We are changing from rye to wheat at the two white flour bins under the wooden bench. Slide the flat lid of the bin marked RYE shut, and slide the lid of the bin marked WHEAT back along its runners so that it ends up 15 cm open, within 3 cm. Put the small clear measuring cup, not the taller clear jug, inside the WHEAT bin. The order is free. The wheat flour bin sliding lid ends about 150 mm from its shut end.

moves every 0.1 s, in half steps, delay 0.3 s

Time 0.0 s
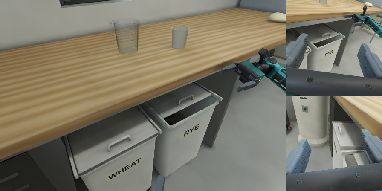C537 R588592394409507460459476588094e665604349 L521568279528507596596498473094e559605196

hold
R500504500 L500504500
R500514500e500514500 L500514500e500514500
R500530500e500532500 L500530500e498532501
R500542500e500542500 L500542500e500542500
R500550500e499544498 L500550500e504544498
R500548500e499542498 L500548500e504544498
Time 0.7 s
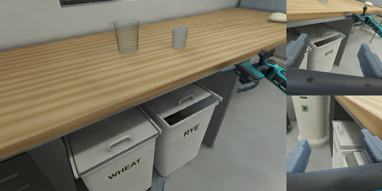C537 R589593394409507460459475588094e665605349 L521569279528507596596498473094e559606196

R500544500e500542500 L500544500e503542501
R500542500e500540500 L500540500e500540500
R500540500e500540500 L500540500e500540500
R500540500e500540500 L500540500e500540500
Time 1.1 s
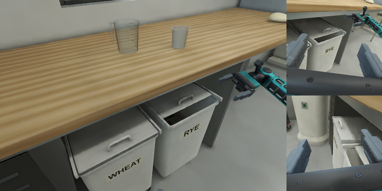C537 R589605394409507460460476588094e665614349 L521581279528507596596498473094e560616196

R500540500e500540500 L500540500e500540500
R500538500e500540500 L500538500e498540501
R500538500e500540500 L500538500e498540501
R500534500e501538502 L500534500e496538500
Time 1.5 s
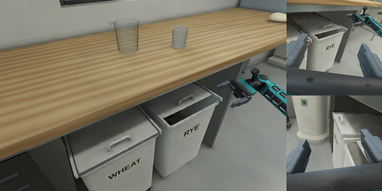C537 R589614394409507460460476588094e665623349 L521590279528507596596498473094e560625196

R500524500e502534504 L500524500e494532501
L500510500
hold
hold
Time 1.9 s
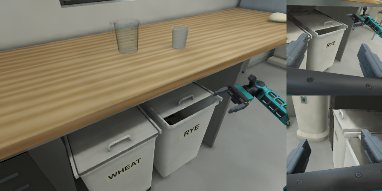C537 R589622394409507460459476588094e665632349 L521598279528507596596497473094e560634196

hold
hold
R494506505505504497460
R490510511513508494460
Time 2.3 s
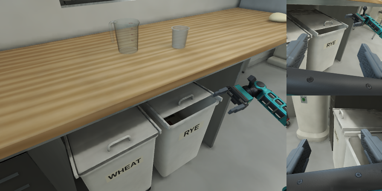C537 R589623394409507460459476588094e666634349 L521599279528507596596498473094e559636196

R484514517523512492460
R478518524528518489500
R473522528534522484467
R472524533540524481471
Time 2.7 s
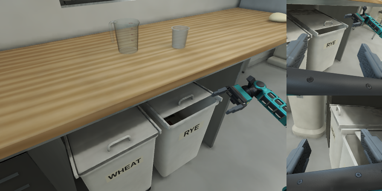C537 R587624396407512464462471588089e666634349 L521599279528507596596498473094e559636196

R471526536542526482500
R470524539544528481483
R472522540544528481500
R474522539544526481494
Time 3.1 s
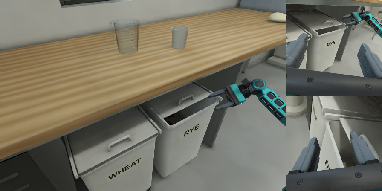C537 R581629403406531486472451582053e666634349 L521599279528507596596498473094e559636196

R475522536544526481500
R479518534542526482500
R481512531541526483500
R482510526539526484500
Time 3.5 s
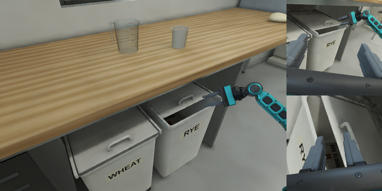C537 R574634411412544518478428566034e665636347 L521599279528507596596498473094e559636196

R485506520539524484500
R486504522535522486500
R474504539520514491500
R461510554
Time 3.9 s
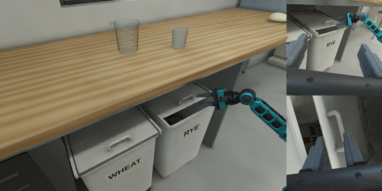C537 R570637418424544548479413545034e660640343 L521599279528507596596498473094e559636196

R460514546
R466518531
R475518523
R482514517500500500466
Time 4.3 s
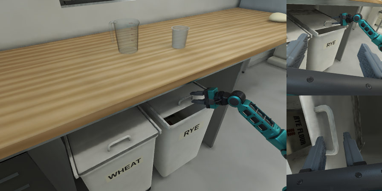C537 R564638425431541560477409536034e650644344 L521599279528507596596498473094e559636196

R489506510
hold
R500500500
hold
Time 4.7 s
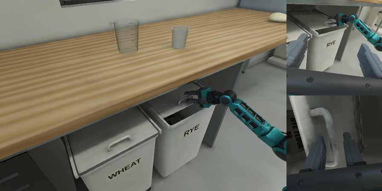C537 R558641431431541560477409536034e644645348 L521599279527507596596498473094e559636196

hold
hold
hold
hold
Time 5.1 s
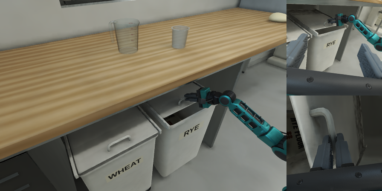C537 R558642431431541559477410536012e643645348 L521599279528507596596497473094e559636196

hold
R507498488
R518500472
R525500459
R528500456
R526500461
R519500471
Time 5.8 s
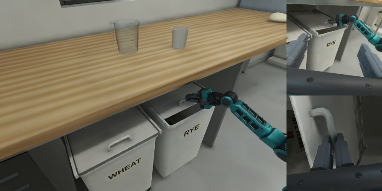C537 R560642429431541560477410536012e645645346 L521599279528507596596497473094e559636196

R514500478
R511500481500500500521
R508500489
hold
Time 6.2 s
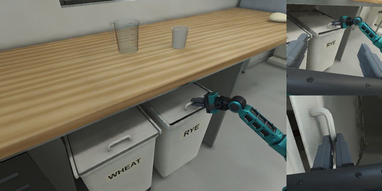C537 R565642420431541560477410536012e650645337 L521599279528507596596497473094e559636196

hold
hold
hold
hold
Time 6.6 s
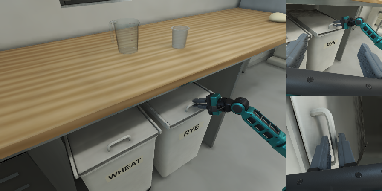C537 R566642418431541560477409536022e652645335 L521599279528507596596498473094e559636196

hold
R512496492
R523492483502502499500
R521488475502500499500
R510484469498496501500
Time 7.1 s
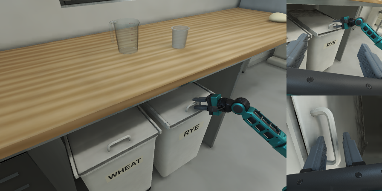C537 R567642418431541560477410536033e652645335 L521599279528507596596498473094e559636196

R480482467496492500500e502500508
R452484468492490497500e478508528
R438486467490488498500
R435486466490488498500
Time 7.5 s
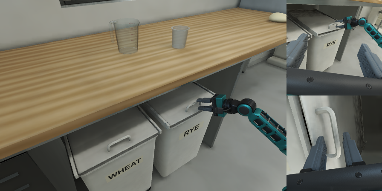C537 R570639413431541559477409536033e656644330 L521599279528507596596498473094e559636196

R434488467492488497500
R432490468492488497500
R424490465489490496500
R411490460488490494500
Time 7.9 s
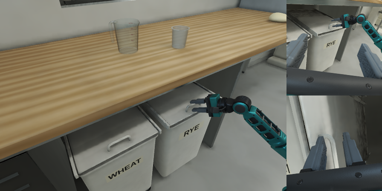C537 R558636405427546550472412539033e649646337 L521599279528507596596498473094e559636196

R404490455493490494500e414504529
R405492448495492494500e415500516
R405492439e414498496
R408492433497496499500
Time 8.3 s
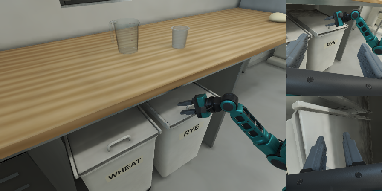C537 R540634397424551541466416543033e633648344 L521599279527507596596498473094e559636196

R413496428499496503500
R416500425503498505500
R420504420505498511500
R423508417506498513500e472500449
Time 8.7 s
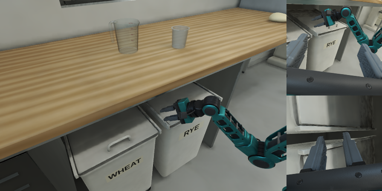C537 R519632384425555536462419544033e614648344 L521599279527507596596498473094e559636196

R424514419508498516500e479498450
R425518420507496519500e483498450
R433520437506496517500e484496470
R439518465504496514500e481494493
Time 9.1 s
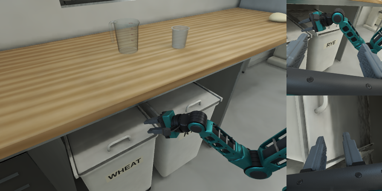C537 R503633369421550536466416541033e604648333 L521599279528507596596498473094e559636196

R448514502502498508500e475490512
R458512529
R464514530
R465516519
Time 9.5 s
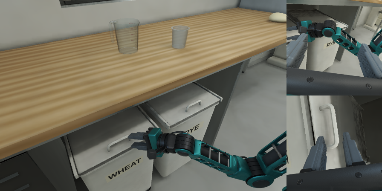C537 R485637353415537537476410536033e599647326 L521599279528507596596498473094e559636196

R470514512
R478510510500500500467
R488506508
hold
